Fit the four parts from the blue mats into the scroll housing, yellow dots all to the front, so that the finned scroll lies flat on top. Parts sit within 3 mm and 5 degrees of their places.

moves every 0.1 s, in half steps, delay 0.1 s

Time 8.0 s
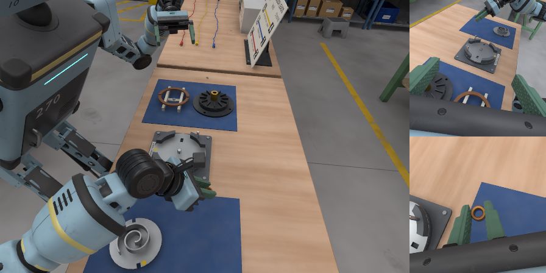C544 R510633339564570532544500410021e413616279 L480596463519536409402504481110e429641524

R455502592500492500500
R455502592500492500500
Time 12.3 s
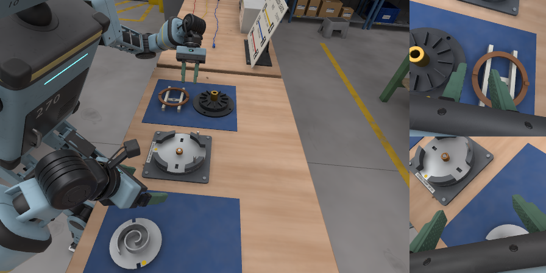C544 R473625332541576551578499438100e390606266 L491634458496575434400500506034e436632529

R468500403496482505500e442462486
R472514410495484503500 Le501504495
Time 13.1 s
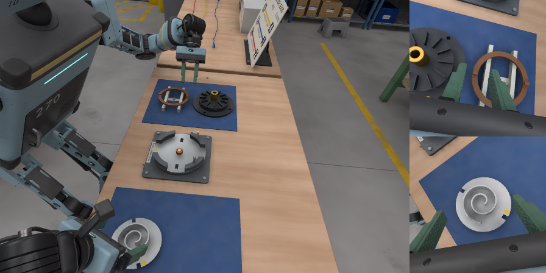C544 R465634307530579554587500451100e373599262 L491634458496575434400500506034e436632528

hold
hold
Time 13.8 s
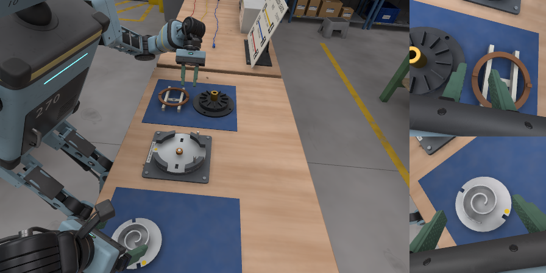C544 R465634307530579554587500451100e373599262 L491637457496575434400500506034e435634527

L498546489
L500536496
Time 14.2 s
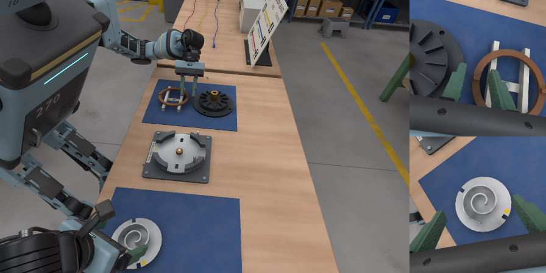C544 R465634307530579554587500451100e373599263 L490647454496575433400501506034e432638525

hold
hold
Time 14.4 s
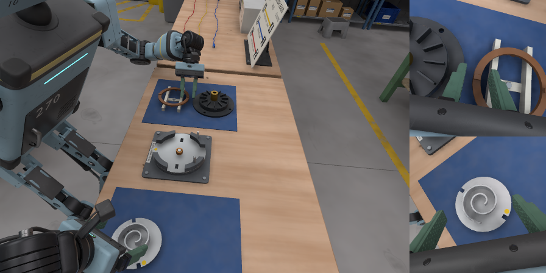C544 R465634307530579554587500451100e373599263 L490648454496575433400501506034e431638525

L500500500500500500466
hold
hold
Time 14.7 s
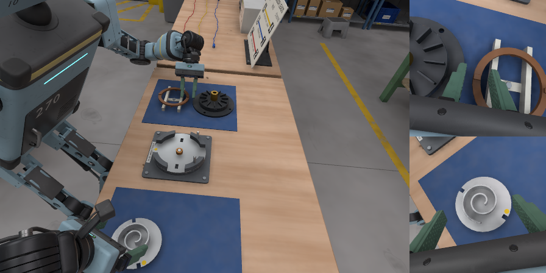C544 R465634307530579554587500451100e373599262 L490648454496575433400501506029e431638525

hold
hold
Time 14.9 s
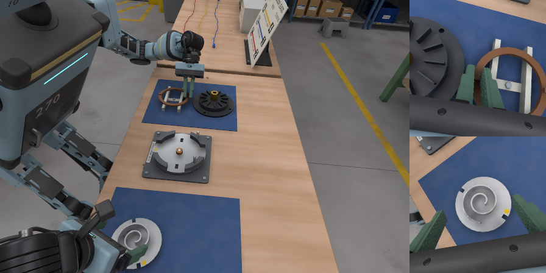C544 R465634307530579554587500451100e373599263 L490648454496575433400501506011e431638525

hold
L500486500
L500462500
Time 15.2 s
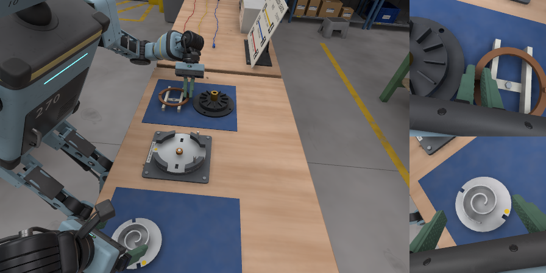C544 R465634307530579554587500451100e373599262 L490648454496575433400501506011e431638525

L502440487e536484497
L506428466e557482487
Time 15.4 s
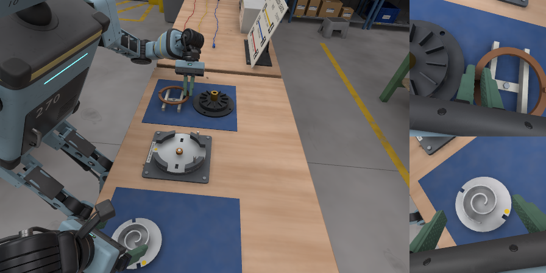C544 R465634307530579554587500451100e373599263 L490644454496575433400501506011e433637526

L509438441e569486475
R500500500 L515464419e570496458
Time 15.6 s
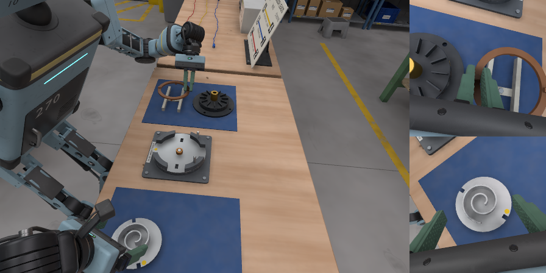C544 R465634307530579554587500451100e373599263 L491636451496575433400501506011e439635525

L517486404e567508441
L518494401e562512433
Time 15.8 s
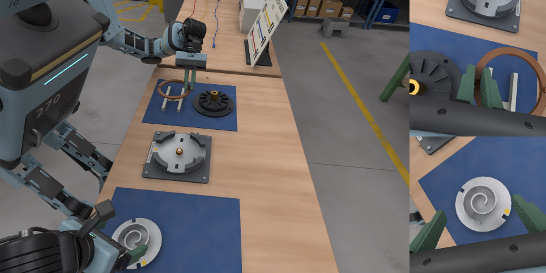C544 R465634307530579554587500451100e373599262 L492632442496575434400501507011e446634520

L518498401e557514428
L517500399e554512423
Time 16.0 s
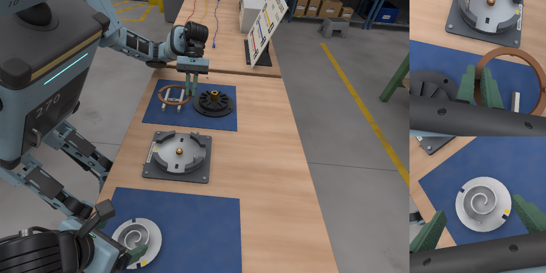C544 R465634307530579554587500451100e373599262 L494631432496575434400501507011e453635513

L517500399e550510419
L517498399498500501500
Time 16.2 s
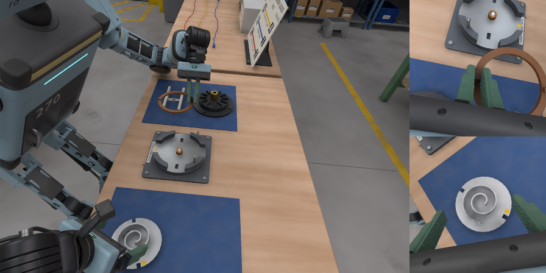C544 R465634307530579554587500451100e373599262 L496631421496575434400501507011e459637505

L518498401
L500500500500500500500
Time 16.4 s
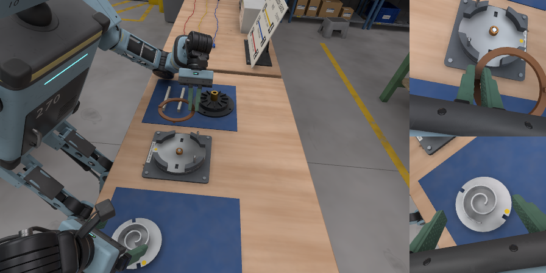C544 R465634307530579554587500451100e373599263 L497632412496575434400500507011e464637497

hold
hold
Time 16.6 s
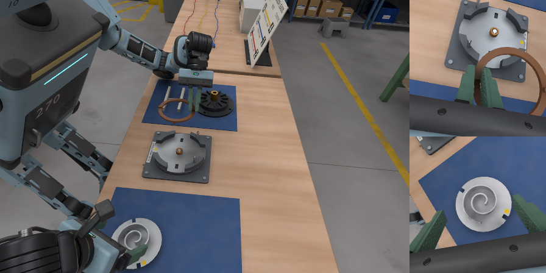C544 R465634307530579554587500451100e373599262 L497631412496575434400500506011e464637497

hold
hold
hold
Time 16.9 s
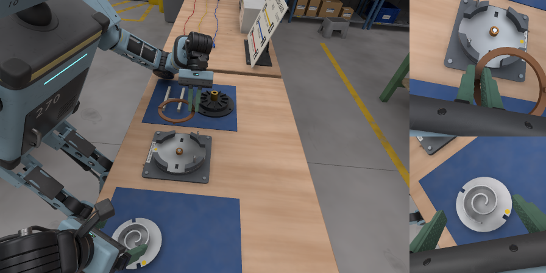C544 R464634307530579554587500451100e373599263 L497632412496575434400500506011e464637497

Le504484519
Le507462540
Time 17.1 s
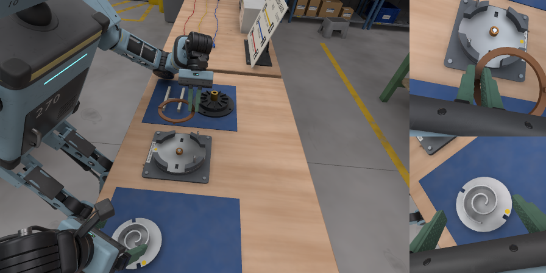C544 R464634307530579554587500451100e373599262 L497631412496575434400500507011e464637497

Le509448550
Le510446548
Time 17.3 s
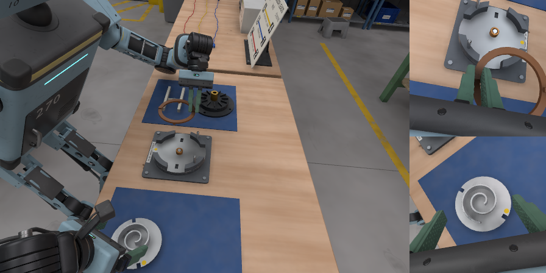C544 R465634307530579554587500451100e373599262 L497632411496575434400500507011e465633501

Le510446543
Le508446537
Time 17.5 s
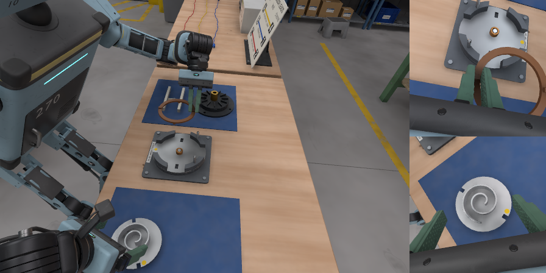C544 R465634307530579554587500451100e373599262 L497632412496575434400500507011e466627506

L500498500e508446533
Le508446528
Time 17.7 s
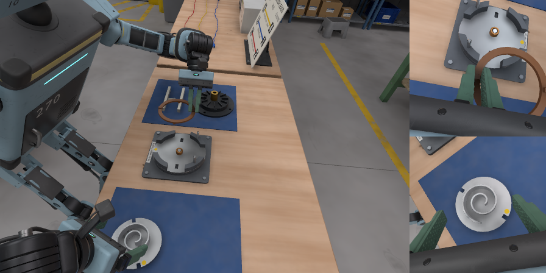C544 R465634307530579554587500451100e373599262 L497632412496575434400500507011e467622510

L500500500e507448524
Le506450522
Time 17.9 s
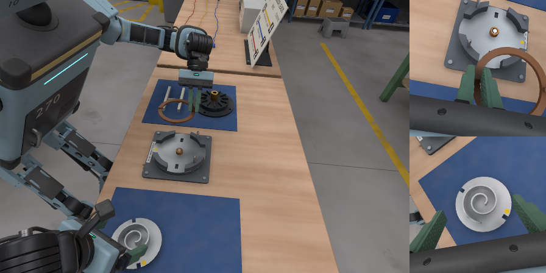C544 R465634307530579554587500451100e373599262 L497632412496575434400500507011e468616513

Le505462513
hold
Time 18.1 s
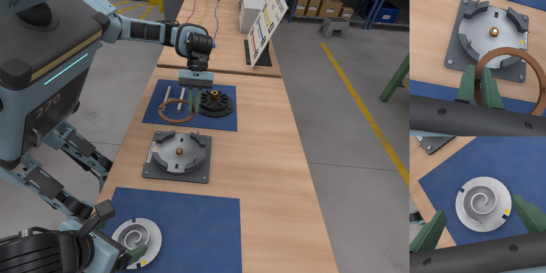C544 R465634307530579554587500451100e373599262 L497632412496575434400501506011e469610516

hold
hold
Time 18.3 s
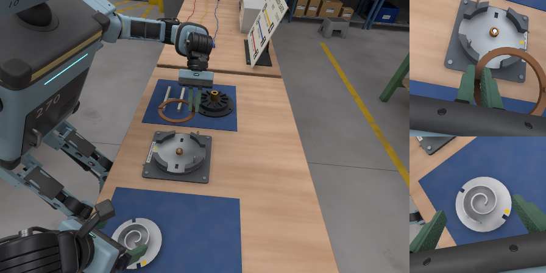C544 R465634307530579554587500451100e373599262 L497632412496575434400500507011e469608516

L504500476
L509500448498500501500
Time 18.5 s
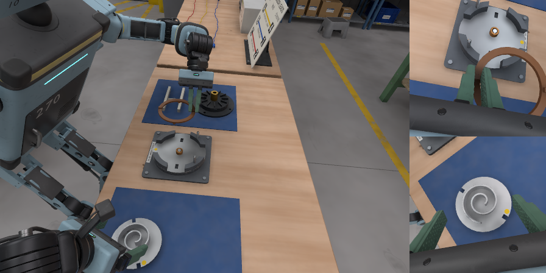C544 R465634307530579554587500451100e373599262 L497632411496575434400500506011e469608516

L512500423
L516498406
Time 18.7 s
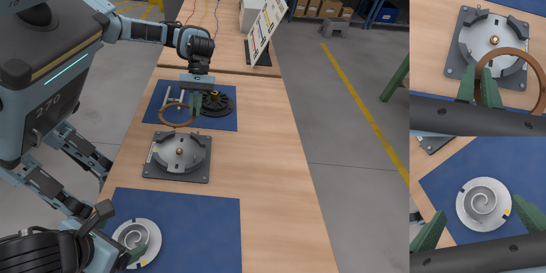C544 R465634307530579554587500451100e373599262 L498632404495575434400500507011e472610512

L518496401
L516496406
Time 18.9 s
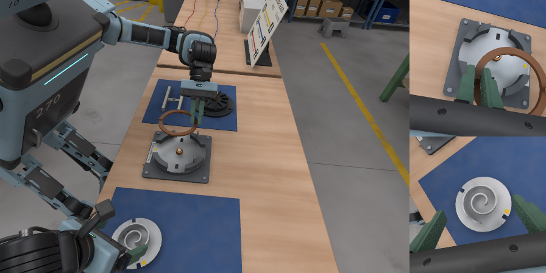C544 R465634307530579554587500451100e373599262 L500631394495575434400500507011e477611503

L511496426
L508498447498498501500
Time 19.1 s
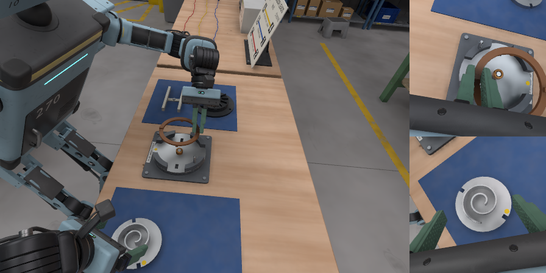C544 R465634307530579554587500451100e373599262 L502631384495575434400500507011e481612493

L505498474
hold
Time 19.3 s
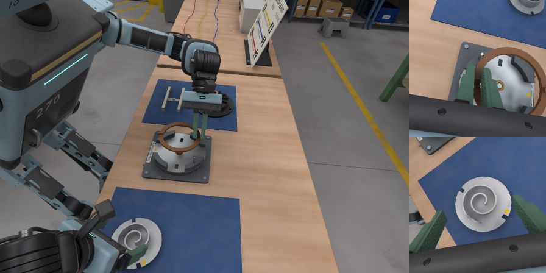C544 R465634307530579554587500451100e373599262 L502631379495574433400499506011e483612487

hold
hold
hold
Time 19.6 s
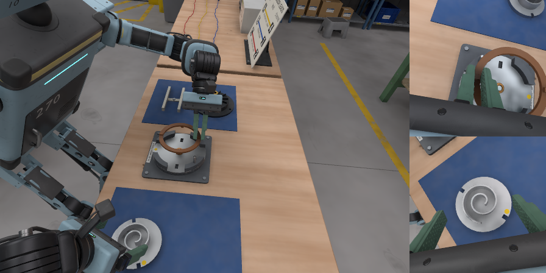C544 R465634307530579554587500451100e373599262 L502631379496574433400500506011e483612486

hold
L498518501499502498500
L497536502501504497500
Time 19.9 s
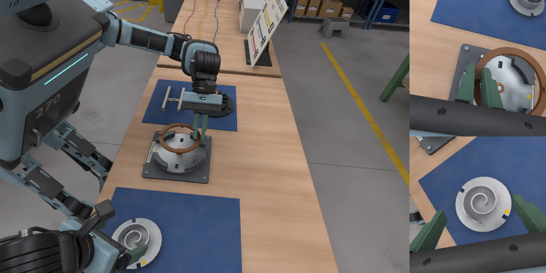C544 R465634307530579554587500451100e373599262 L502631379496574433400500506011e483612486

L497550502
L500554500e491518505
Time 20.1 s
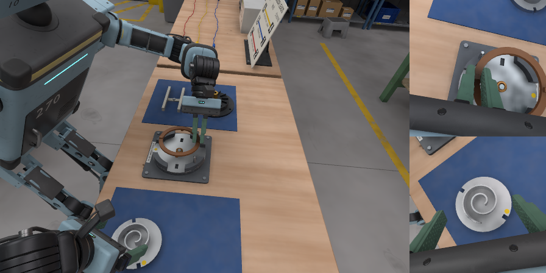C544 R465634307530579554587500451100e373599262 L502636379495574433400501508011e482614487

L500548500
L500536500
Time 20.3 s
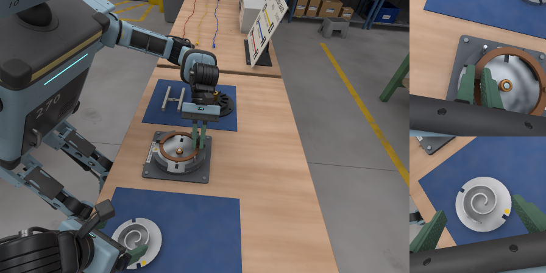C544 R465634307530579554587500451100e373599262 L502642379495575434400501508011e481616487

L500520500
hold
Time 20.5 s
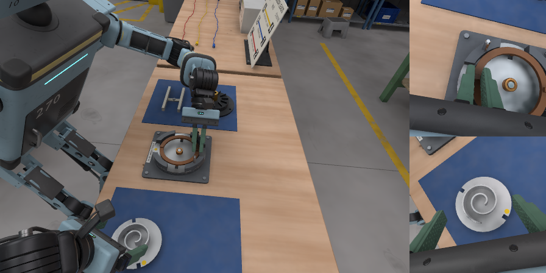C544 R465634307530579554587500451100e373599262 L502645379495575434400501508011e480618488

hold
L498502501
L498504501
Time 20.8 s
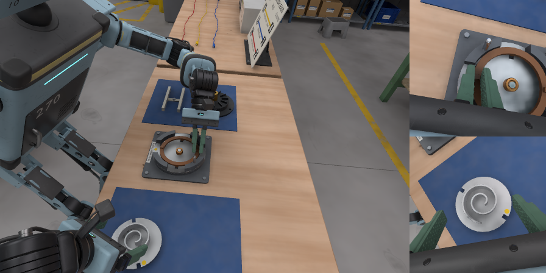C544 R465634307530579554587500451100e373599262 L502646379495575434400501508011e480618488

L498510501499500498500
L500512500
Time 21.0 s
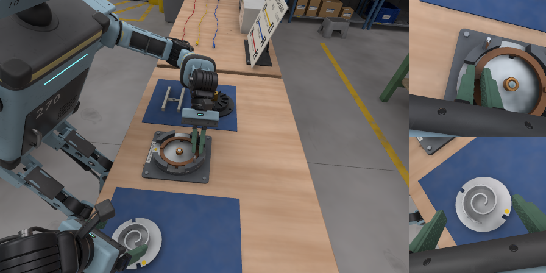C544 R465634307530579554587500451100e373599262 L502646379495574433400501508011e480618488

L500510500
hold
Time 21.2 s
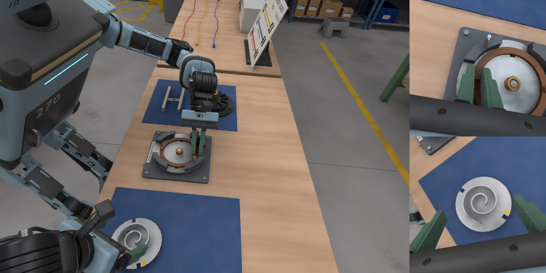C544 R465634307530579554587500451100e373599262 L502648380496574433400502508011e479619488

hold
L500502500500500500513
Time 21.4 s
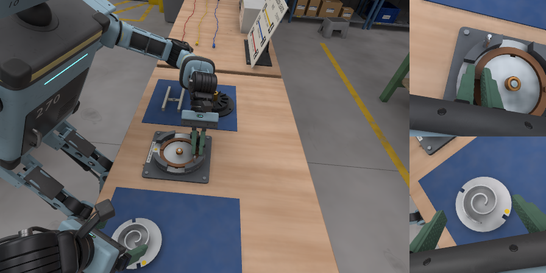C544 R465634307530579554587500451100e373599262 L502648379496574433400502508011e479619488

hold
hold
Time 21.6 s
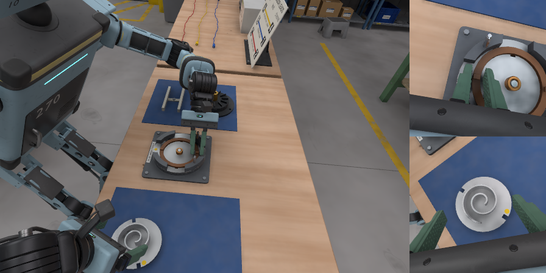C544 R465634307530579554587500451100e373599262 L502648380496574433400502508024e479619488

hold
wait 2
R509516515 L500474500500500500528
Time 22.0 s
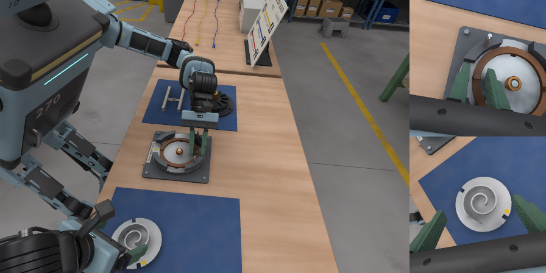C544 R465634307530579554587500451100e373599262 L502648380496574433400502508024e479619488

R517532532500498500500 L500448504500498500500
R517546532 L505434527500492500500
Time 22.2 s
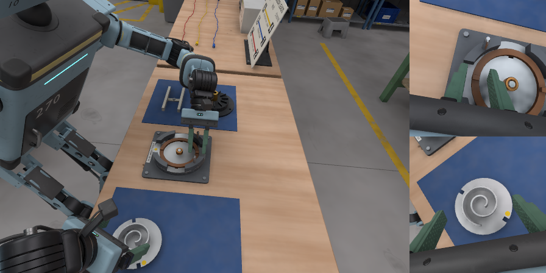C544 R466636309530579554587500451100e374600263 L502644379496574433400502508038e480618488

R513550522 L508436553501486502500
R505546513 L509454578501480502500
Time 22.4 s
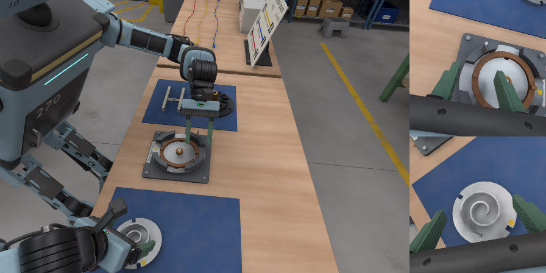C544 R468641312529579554587501452100e377603263 L502637383499574433400502504052e480615490

R500538504499500498500 L513478595501474502500
R500522500 L515492603500472500500
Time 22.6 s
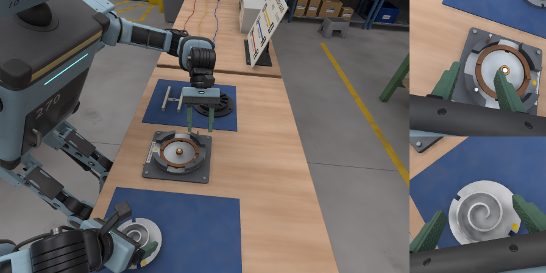C544 R468646313529579554588500452100e377606264 L504633392504575433400501495052e479612497

L515494603500472500500
L514494601501472502500e450470584
